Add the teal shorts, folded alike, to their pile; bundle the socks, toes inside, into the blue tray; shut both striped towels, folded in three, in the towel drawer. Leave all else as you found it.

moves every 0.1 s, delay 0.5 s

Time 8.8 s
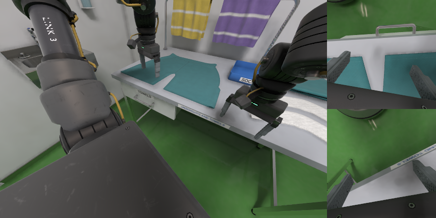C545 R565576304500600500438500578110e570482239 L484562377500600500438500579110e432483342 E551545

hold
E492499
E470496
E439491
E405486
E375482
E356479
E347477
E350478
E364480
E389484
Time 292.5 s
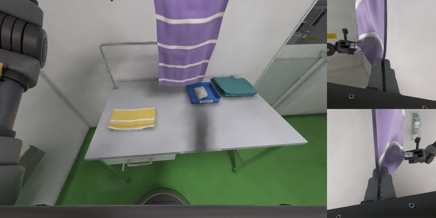C547 R554482393406514532472526407003e598502306 L494482389589514543461474588003e414516320 E500547

R500518502497500500500 L500518502498500499500
R500518502 L499518502498500499500
R499517501498500501500 L499518501498500499500
R499518502498501501500 L499518501498499499500
R500518502497501501500 L500518502498499499500
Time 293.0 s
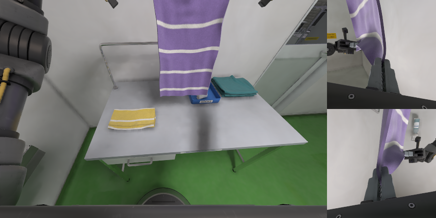C547 R554489394406514531472524407003e603506306 L493489390589514543461477589003e412522322 E500547

R500519502 L500518502498500499500
R500518501498500501500 L499517502498500499500
R499518501498500501500 L499518501498500499500
R499517502497500501500 L499518501498500499500
R500518502 L499518501498500499500
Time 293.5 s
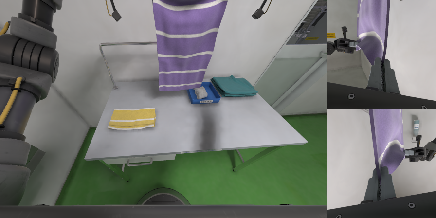C547 R553498395406514532471520406003e607512307 L493498391589514544459481589003e410531323 E500547

R500517502498500500500 L499518502498500499500
R500515501498500500500 L500514502
R499510500 L500510501499500499500
R499505500499500501500
L499502499
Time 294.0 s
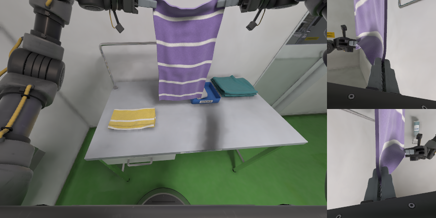C547 R553506396406514531471516406003e611518307 L493507392589514543459484590003e408539324 E500547

hold
hold
hold
hold
hold
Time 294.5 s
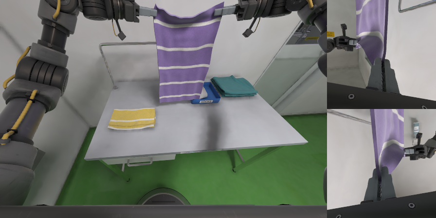C547 R553511397406514531471514405003e612521308 L493511393589514543459486590003e407543324 E500547

hold
hold
hold
hold
hold
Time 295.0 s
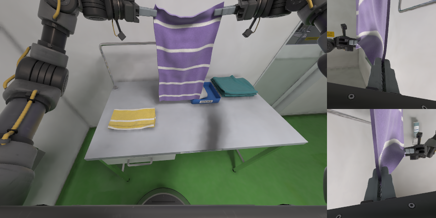C547 R553511397406514531471514405003e612521308 L493511393589514543459486590003e407543324 E500547

hold
hold
hold
hold
hold
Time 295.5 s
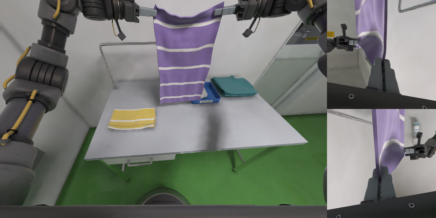C547 R553511397406514531471514405003e612521308 L493511393589514543459486590003e407543324 E500547

hold
hold
hold
hold
hold
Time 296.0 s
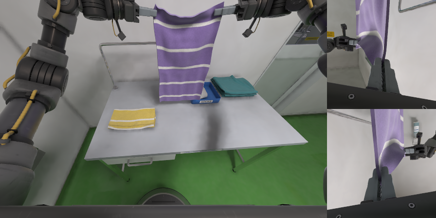C547 R553511397406514531471514405003e612521308 L493511393589514543459486590003e407543324 E500547

hold
hold
hold
hold
hold
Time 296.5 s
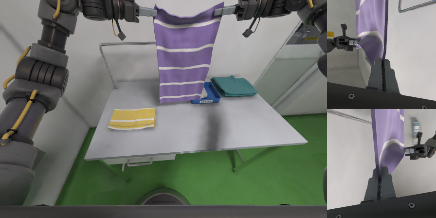C547 R553511397406514531471514405003e612521308 L493511393589514543459486590003e407543324 E500547

hold
hold
hold
hold
hold
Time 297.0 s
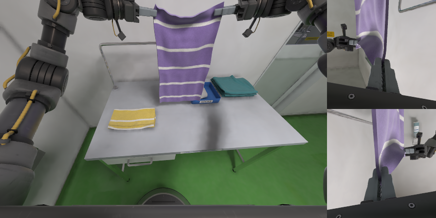C547 R553511397406514531471514405003e612521308 L493511393589514543459486590003e407543324 E500547

hold
hold
hold
hold
hold
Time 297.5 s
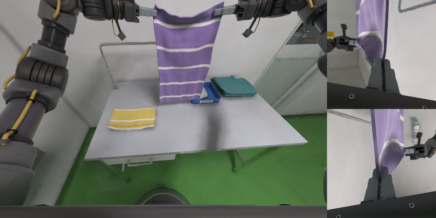C547 R553511397406514531471514405003e612521308 L493511393589514543459486590003e407543324 E500547

hold
hold
hold
R499504500 L498504501
R497509502 L496509502
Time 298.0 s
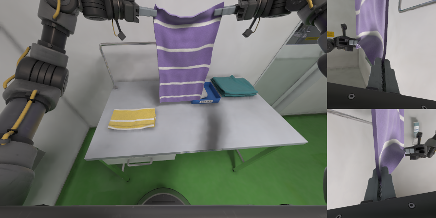C547 R553511397406514531471514405003e612521308 L493511393589514543459486590003e407543324 E500547

R496515503 L494515503
R496519504 L494518504
R497521503499500499500 L496521504
R499522502 L498522502
R500521500 L500521500
R501520497500499500500 L500519497499501500500
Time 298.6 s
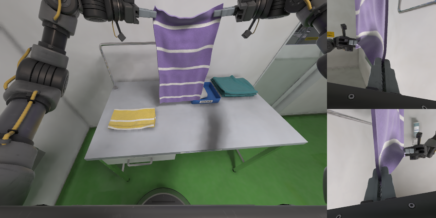C547 R552513397406514531471514405003e612524308 L492513393589514543459486590003e406545324 E500547

R501516490500497500500 L501517490499502500500
R501514483500496500500 L501514483500503500500
R502511478500496500500 L501511478500504500500
R502509477500496500500 L502509477500504500500
R502508477500496501500 L502508478500504500500
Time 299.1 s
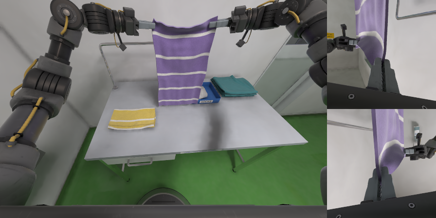C547 R552524398406515531471513405003e615530309 L491524394589514543459486590003e404553324 E500547

R501508478500496501500 L502509479500504500500
R502509479499496500500 L501508479500504500500
R502509478499495500500 L502509478500505500500
R502509478500495500500 L501509478500505500500
R501510479500495500500 L502510480500504500500
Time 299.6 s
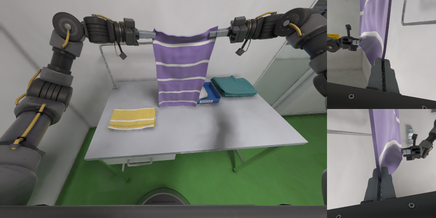C547 R552529391405515526476514404003e621535305 L491529387591514538463486592003e401560322 E500547

R501509483500496500500 L501508484500503500500
R501506488500497500500 L501506488500503500500
L500503493
hold
hold
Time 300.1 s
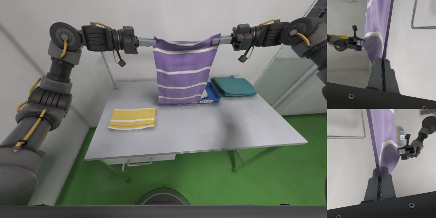C547 R553534379403514519483514402003e629542299 L492534376594514532470486594003e398567320 E500547

hold
R500500499
hold
hold
R500504496500499500500 L500504496500501500500
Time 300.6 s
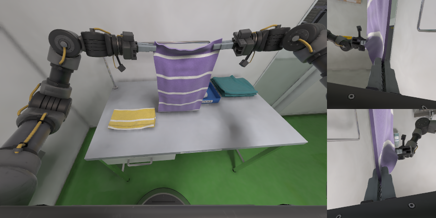C547 R553536375402514516486514402003e631543298 L492536371595514529473486595003e397569319 E500547

R500510491 L501510491
R501517484500498500500 L501518484500502500500
R502523479500497500500e514513485 L502522479500502500500
R502525476500496500500 L502526476500503500500
R501526475500496500500 L502526476500503500500
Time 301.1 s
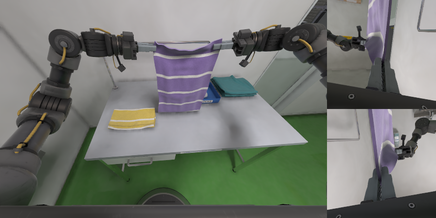C547 R553537375402514516486514402003e631543297 L492536371595514529473486595003e397570319 E500547

R501526475500497500500 L501526476499504500500
R502526476500497500500 L501525476
R502525476500497499500 L502525475500503500500
R502525475500497499500 L502526474500503501500
R502525474500497499500 L502526474500503501500
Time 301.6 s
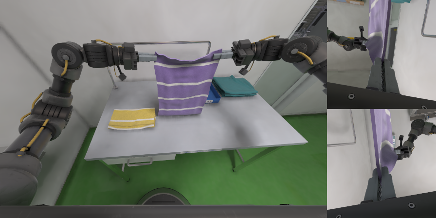C547 R553546367402514512490514402003e637550291 L493546363596514526476486596003e394580314 E500547

R502526474500497499500 L502525474500503501500
R503525474500497498500 L502525474500503501500
R503525474500497498500 L502525474499503501500
R502525475 L502525475499503501500
R502525475499497499500 L502525475500503502500
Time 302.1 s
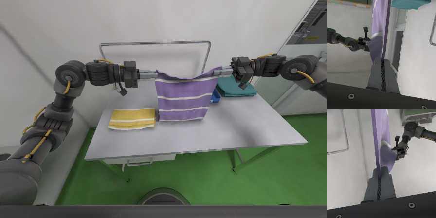C547 R554559355401515508494514401003e643557282 L493559351597515521481486597003e390591307 E500547

R502525475499497499500 L502525475
R502525474500497498500 L502524475500502502500
R502525474500498498500 L502525474499503501500
R502525474500497498500 L502525474499503501500
R503525474 L502526474500502502500
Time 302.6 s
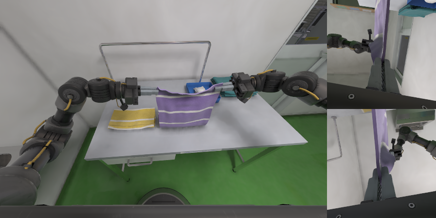C547 R555570344402517505498514401003e647560275 L494570340597516517485487598003e388598301 E500547

R502525475500497498500 L502525474500502502500
R502525475 L502525474500503502500
R502525475500497498500 L502525475
R503525475 L502525475500502501500
R502525475500498499500 L502525475499502501500
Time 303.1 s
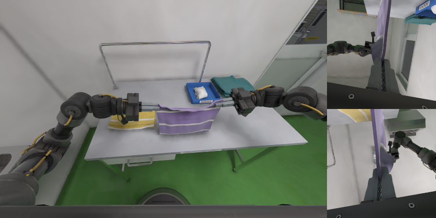C547 R556582331402520501502514401003e650562267 L495582327597519514489487599003e385606293 E500547

R502525475500498499500 L502525475499502502500
R502526475500497498500 L501526476500502502500
R502526476 L501526475500502501500
R502526476500498499500 L501526476500502501500
R502521480500498499500 L502521480500502501500
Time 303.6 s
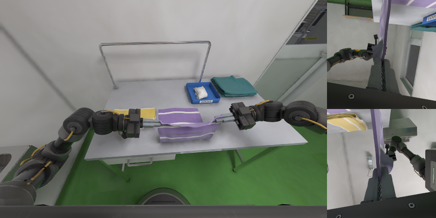C547 R557596318403522497506513401003e653563258 L496596314597522510493486599003e383615280 E500547

R502516485 L501516485
R501509492 L501509491
hold
R500500499
hold
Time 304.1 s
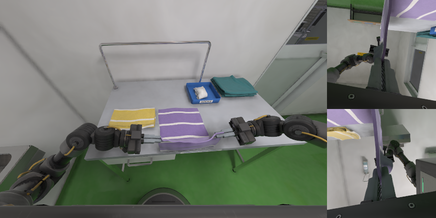C547 R558607307403524495509514401003e654564254 L496607303597524507496487599003e382620271 E500547

hold
hold
hold
hold
R500502502497501499500e500496502 L500502502496499500500
R500504504493502498500 L500504504492498500500
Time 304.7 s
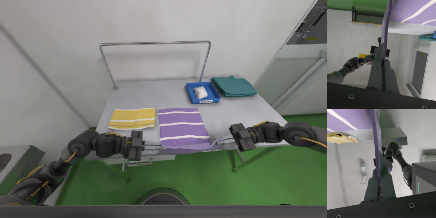C547 R558612303403524493510513401003e654565253 L497611299597524506497487599003e382622266 E500547

R500505506488503498500 L500506507488497500500
R500507508485503497500 L499508509485497500500
R500508509483504497500 L499509510484496501500
R500509510483505496500 L499509511483495501500
R500510511484505496500 L499509512483495502500
R499510512484506495500 L499510512483495502500
R499510514484506494500 L499510514484494503500
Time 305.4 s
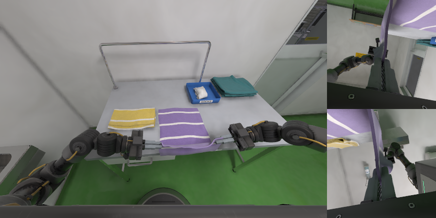C547 R558614305404526493507500400003e654565255 L497613301597525506493501600003e383622267 E500547

R499510515484506494500 L499511515484494503500
R499511515485506494500 L498511515484494504500
R499511515485506494500 L498511515484494504500
R499512516484506494500 L498512516483494504500
R499512516484506494500 L498512516483494503500
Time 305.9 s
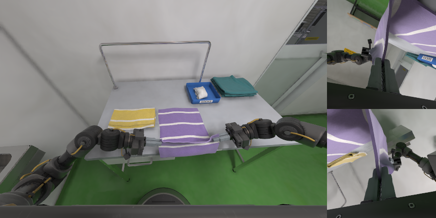C547 R558618310405530494498474403003e652567259 L496618306595530506486526596003e383622270 E500547

R499512516484506494500 L498512516484494503500
R499512516485507493500 L498512516484493504500
R499512516485507493500 L498512516485493504500
R499512516486508493500 L498512517485493505500
R499512517486508493500 L498512517485493505500
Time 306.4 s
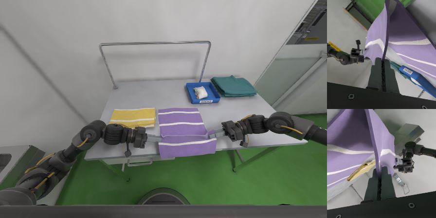C547 R557624318408538494484448416003e649570267 L496624315592538506473552581003e386620276 E500547

R499512517486508493500 L498512517485492505500
R499513518486508493500 L498514517485492505500
R499514519486508492500 L498514519485492505500
R498516520487508492500 L498516521486492505500
R498518520488507493500 L498517521488492505500
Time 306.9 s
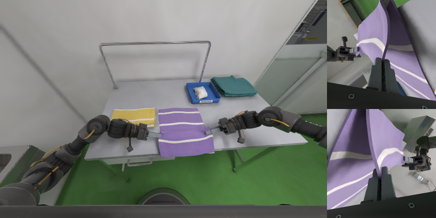C547 R557630326411546495469432434003e645573274 L495630323589546506460568562003e389618282 E500547

R498516518491506494500 L499516518490494504500
R499512514494505496500 L499512514493495503500
R500506507497503497500 L499506508
R500502502
hold
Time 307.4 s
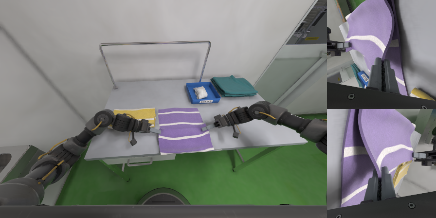C547 R556637335416555494453424456003e638575283 L495637332584555505448576538003e394616289 E500547

hold
R500500500
hold
R500500500500500500515 L500500500500500500515
hold
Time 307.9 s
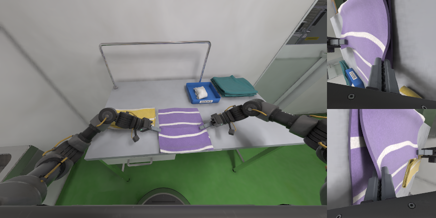C547 R556640339419558495448423462003e635576287 L494640336582557505444577531003e396615291 E500547

hold
hold
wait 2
R508495500e504493499 L496498499
R515491501500500501500e506490498 L493495499
R520487502 L490494499
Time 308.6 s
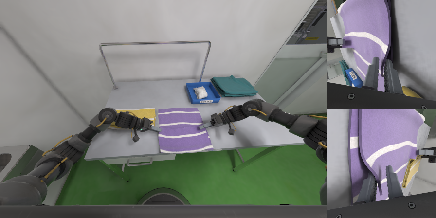C547 R556641339419558495448423462018e635576287 L494641336582557505444577531018e396615291 E500547

R519488501500500501503 L491493499500500500503
R520488502 L490494499
R518489501 L491494499
R512492501 L494496499
R505496500
hold
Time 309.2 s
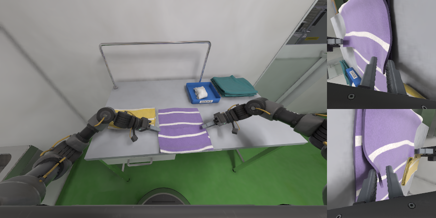C547 R562637340418557495449423462018e638572285 L492639336582557505444577531018e393614290 E500547

hold
hold
hold
hold
R500496503502498498500 L500495503502502502500
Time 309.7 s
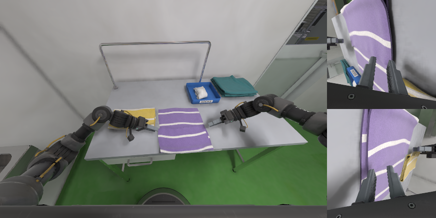C547 R568633340418557495449423462021e639570284 L489637335582557505444577531021e391613290 E500547

R500492506505496497504 L499490506505504504504
R500487511509493495500 L500484510508507506500e500478522
R500485513512491494508 L500481512510509508508e499469528
R499484514513489493500 L500480515512510509500e499463531
R498487515513489493503 L500483515512511509503e500464528
R498491515513489493500 L501488515511511508500e504469524
R497494516513489494500 L502492516511511508500e507472522
R497498515512488494500 L502497516511512508500e510476520
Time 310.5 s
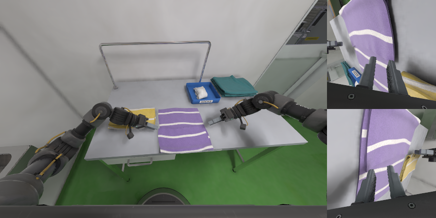C547 R568631342420560494448427455025e638567286 L489634337580560505443573538023e392609294 E500547

R497500515511488494505 L502500516510513508505e511476519
R496501514510487494500 L503501515509513508500e514477518
R495501514510487494500 L504501515509513508500e515475518
R494502515511487494500 L505501515510513508500e516477516
R494502515511487493505 L505500517510513508505e518478516
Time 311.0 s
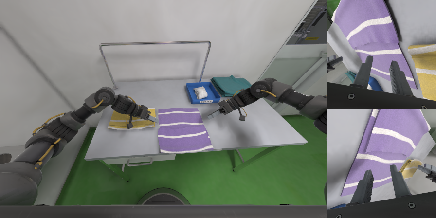C547 R567625349429570495452446432032e634560293 L489627345571570504443555561032e393593307 E500547

R493501516511487493500 L505500517509513508500e519477515
R493501517510487494500 L505501518509513507500e519474515
R492502518510487494500 L505501519510513507500e520475514
R492503518511487494504 L504501521510513508504
R492503520511487494500 L505501522509513508500
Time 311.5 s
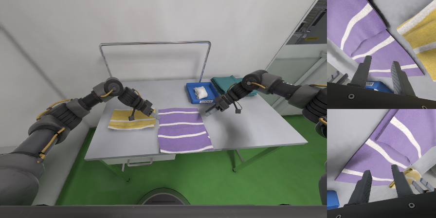C547 R565626357438578494466466413042e625554304 L491627353561579502454534582042e402580318 E500547

R492504523510486494500 L505503525509513508500
R490514527509486493500 L506513528508513508500
R488523529508487493500 L505522531507513508500
R490526525506490494500 L504525527505511507500
R493521519504493496500 L503520521504508505500
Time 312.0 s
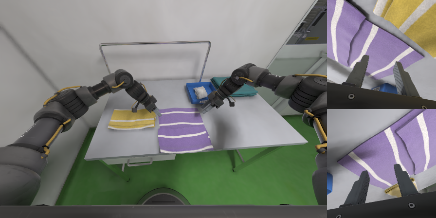C547 R562627366448586495484485402046e614550311 L494627363552586502471515595046e413568324 E500547

R497512511503496497500 L502511511
hold
hold
hold
hold
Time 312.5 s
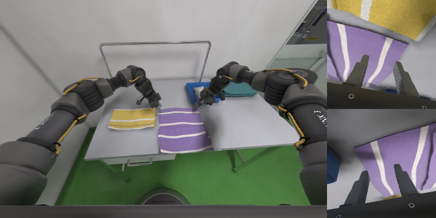C547 R557635378458591496504498400046e595552320 L497635375542591502491502600046e432563327 E500547

L501500500
hold
hold
L501500500
hold
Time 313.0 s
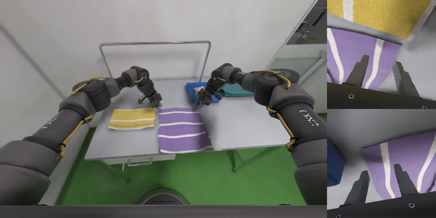C547 R557637380460592497507500400046e593552322 L497637378540591502493501600046e434563327 E500547

hold
hold
R499507499 L500507500
R499515499500500501500 L501514500
R499521499 L502520499501501500500
